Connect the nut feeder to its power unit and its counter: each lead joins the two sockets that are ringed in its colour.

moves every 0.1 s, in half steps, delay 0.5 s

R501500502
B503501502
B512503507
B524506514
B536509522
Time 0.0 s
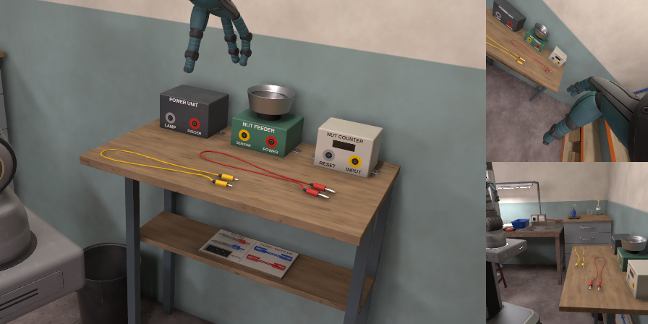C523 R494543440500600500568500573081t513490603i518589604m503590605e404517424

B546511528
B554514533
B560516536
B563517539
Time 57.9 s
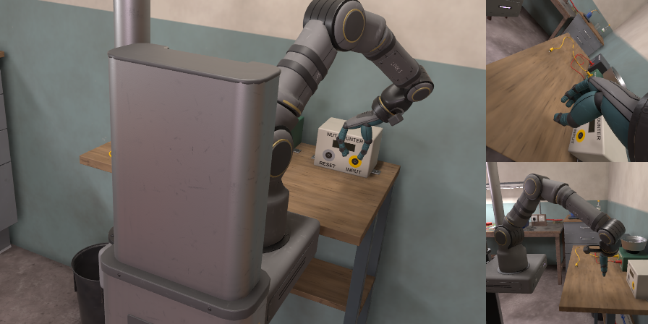C523 R574615542500600501414500551023t512521605i517557605m503557605e543533488

R428504517501546498500
R425508514501546498500
R421510509501546498500
R418514505501546498500
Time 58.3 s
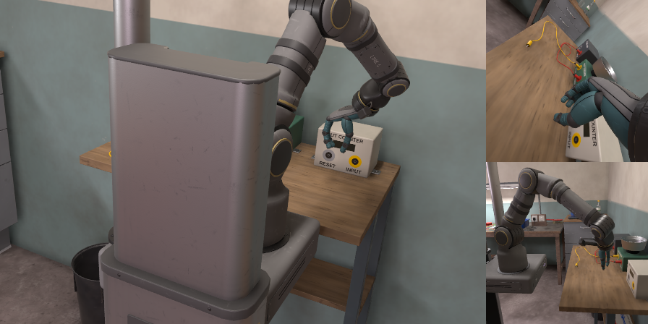C523 R564614548502600501430500572023t512521605i517557605m503557605e535527484

R416516500501546498500
R412520497501546498500
R410524491501546498500
R406528486501548496500
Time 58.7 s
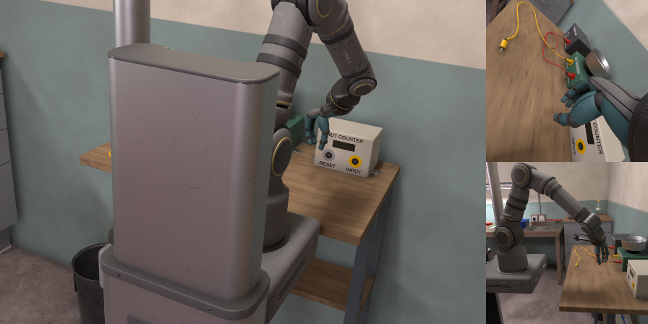C523 R552614551504600502452501588023t512521605i517557605m503557605e527522479

R403530483501548496500
R400534478501546496500
R398536474499546496500
R397540470499546496500
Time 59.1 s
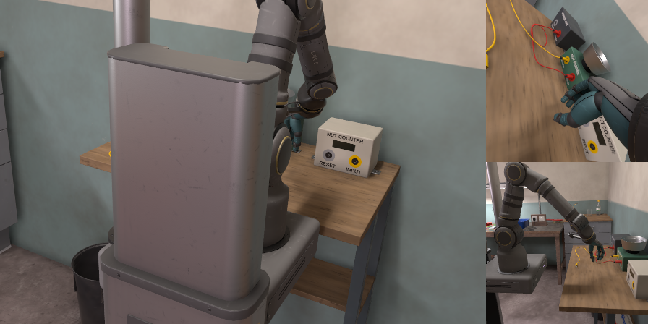C523 R538617552506600501477500597023t512521605i517557605m503557605e520519473

R398540465499544496500
R411536468499538498500
R430528475499530498500
R458518485
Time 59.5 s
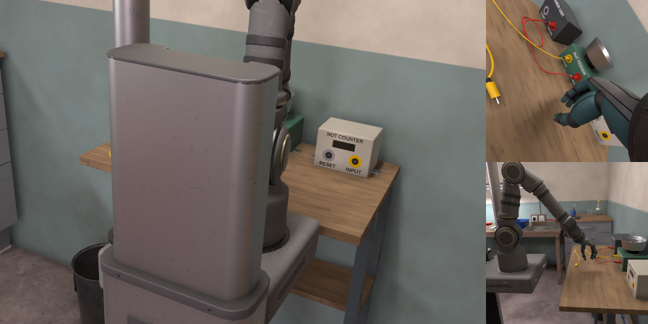C523 R522622549508600500505500600023t512521605i517557605m503557605e514518470

hold
R495502497500502500500
hold
hold
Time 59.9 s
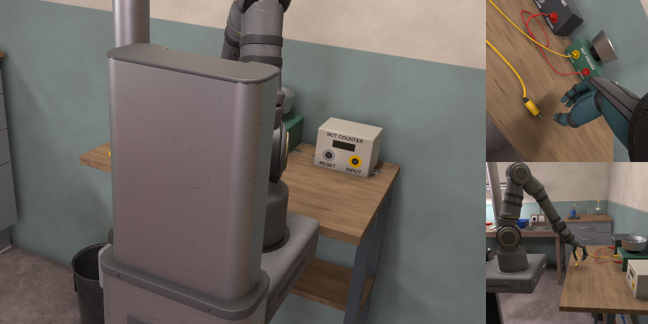C523 R505629544510599497530500595023t512521605i517557605m503557605e510519475

hold
hold
hold
hold
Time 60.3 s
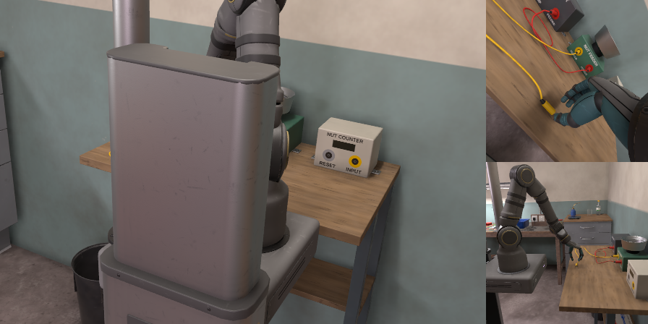C523 R499631542510599496537500593023t512521605i517557605m503557605e509520478

R503498503
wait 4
R495516506
R489532512
R487542512
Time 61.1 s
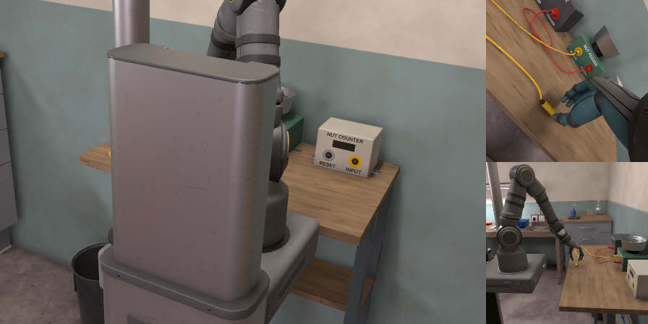C523 R499631542510599496537500593023t512521605i517557605m503557605e509520478

R488542510
R495536506
R499530502
hold
hold
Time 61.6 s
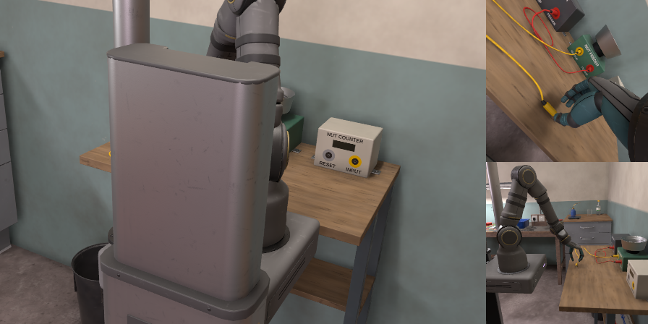C523 R499633543510599496537500593023t512521605i517557605m503557605e509521481

hold
Rt500504500i500498500m500498500
Rt500506500i500495500m500495500
Rt500506500
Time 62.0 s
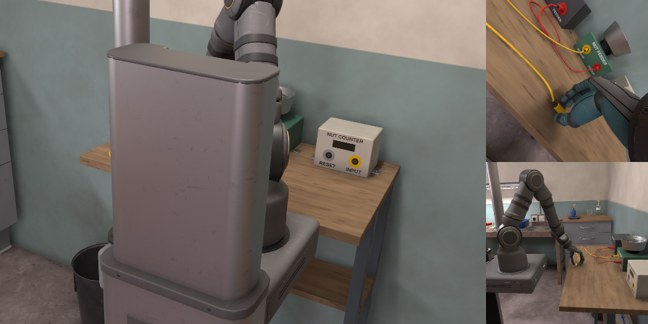C523 R497640544510599496537500593023t512521605i517557605m503557605e508525488

Rt500506500i500494500m500495500
R501504498498500501500t500506500i500493500m500495500
Rt500506499i500493499m500495500
Rt500501500i500491499m501500500
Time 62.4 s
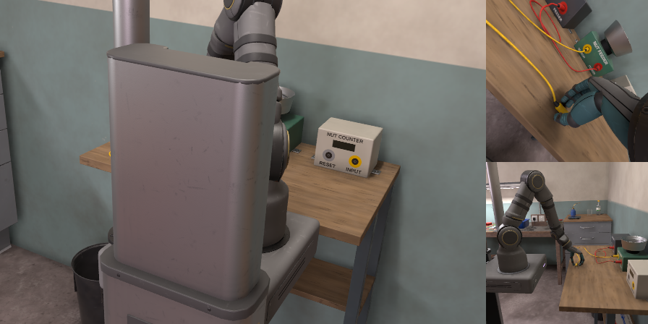C523 R497640545510599496537500593022t512522605i517557605m503556605e508525489

Ri500491499
Rt500505498i500494498m500498499
Rt501511497i500492497m500496499
Rt502514495i500491496m500495498
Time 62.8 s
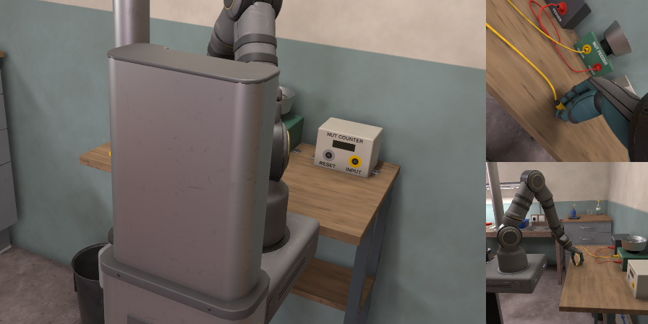C523 R497640545510599497538499593011t513529605i517554607m503551606e508525489

hold
Rt501512496m500495498
hold
hold
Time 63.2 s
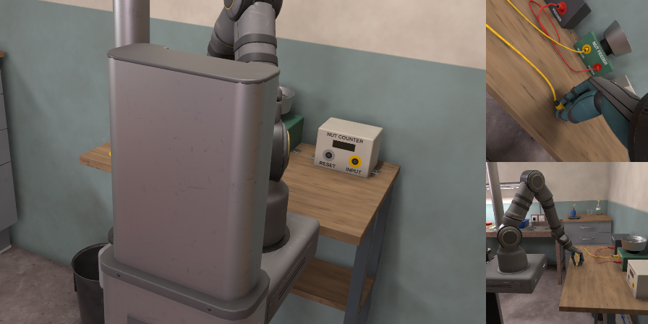C523 R497640545510599497538499593009t512529605i517551606m504551605e508525489

R504488499498498501500
R512472505498494501500
R542456521500482500500
R574448539502470499500
R599446552502460499500
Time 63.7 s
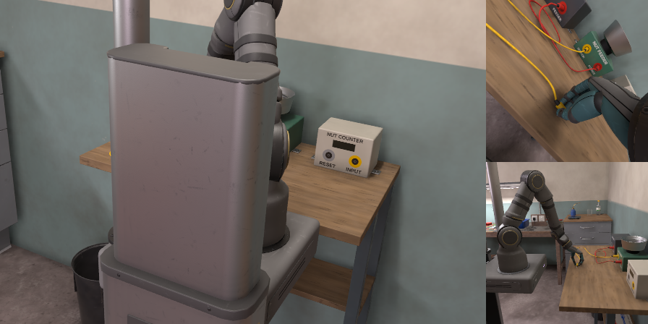C523 R497640545510599496538500593008t513531604i518552606m503550605e508525489

R611446559502456501500
R616446562504452501500
R618448559504452501500
R611454551502454499500
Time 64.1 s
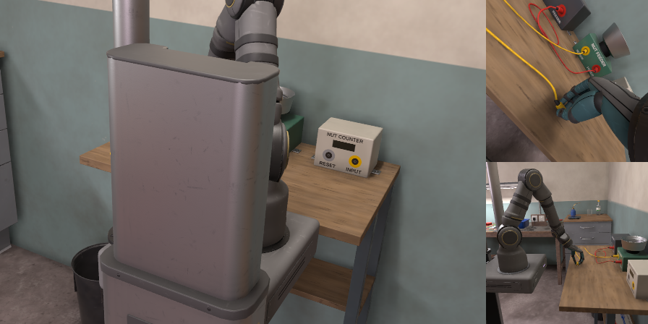C523 R499637546510599496534500594008t513530605i518551606m503550605e509523485

R604460542502458499500
R599464538502458499500e582518495
R599468531504456501500
R597476524504454501500
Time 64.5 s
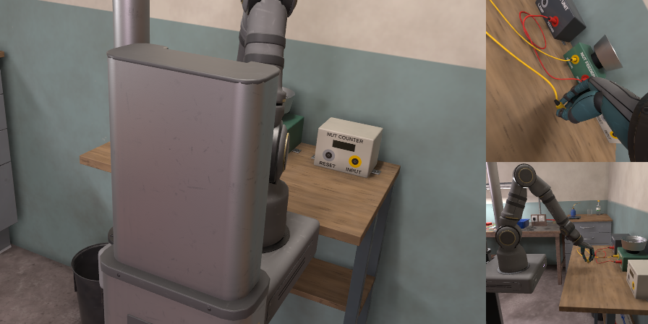C523 R516628555510600500511498599008t513530605i518551606m503550605e515521479

R596486515504452501500
R591496504504452501500
R586504493502452501500
R578514483502454501500
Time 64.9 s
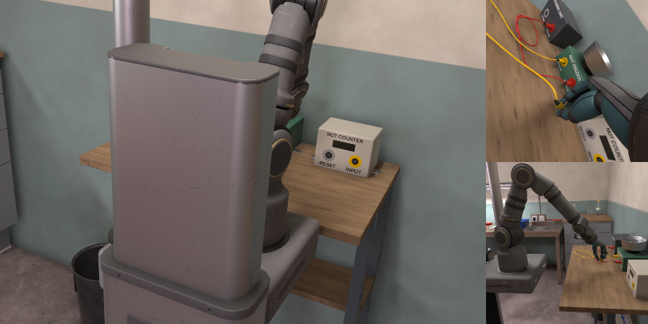C523 R533621563510599504485498599008t513530605i518551606m503550605e528522478

R574522474502454501500
R569530465503452503500
R565534458503452503500
R560538455503454503500
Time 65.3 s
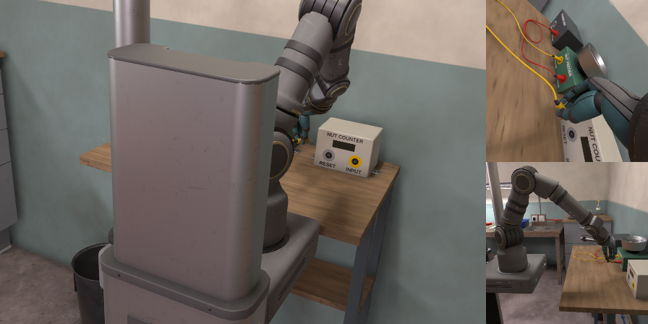C523 R549618567508599508459496591008t513530605i518551606m503550605e541527478

R558538456501456502500
R554536463501460502500
R550532473500462500500
R546528493500472500500
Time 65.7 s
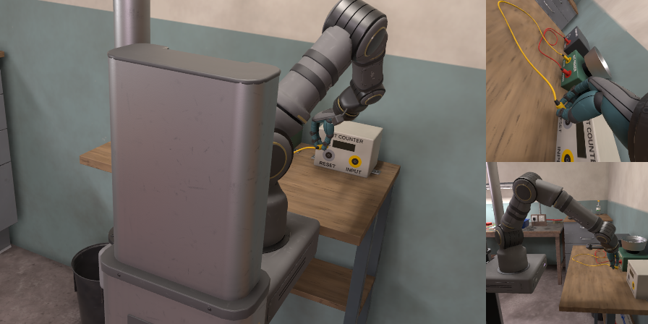C523 R561621563504599511436494576008t513530605i518551606m503550605e552535478

R539522513500480500500
R531514526
R521510529
R513504521
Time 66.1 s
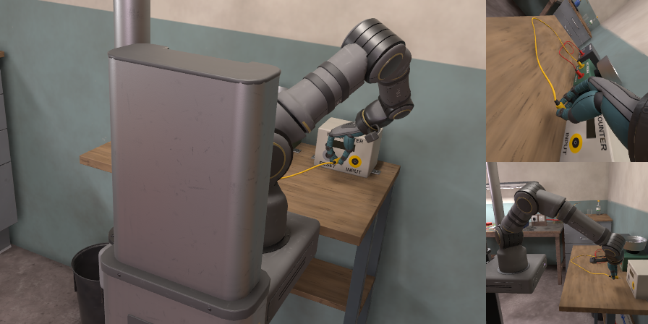C523 R571627556499599513418492557008t513530605i518551606m503550605e561544479

R505502511
hold
hold
hold
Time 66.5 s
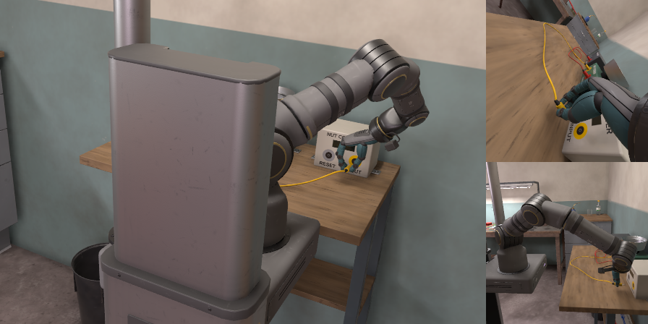C523 R578631556497599513411491545008t513530605i518551606m503550605e565553483

hold
hold
hold
hold
R501496504504494499500
